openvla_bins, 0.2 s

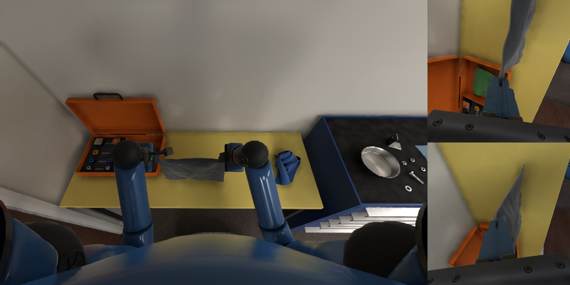R 35 67 695, -34 16 93, 0 99 -17, 2. L -231 67 694, 0 17 99, 0 99 -17, 3. Base. Head 0 57. Camera 887, 0 -54 -84

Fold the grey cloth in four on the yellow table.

128 128 128 128 128 128 0 128 128 128 128 128 128 15 128 128 128 128 128
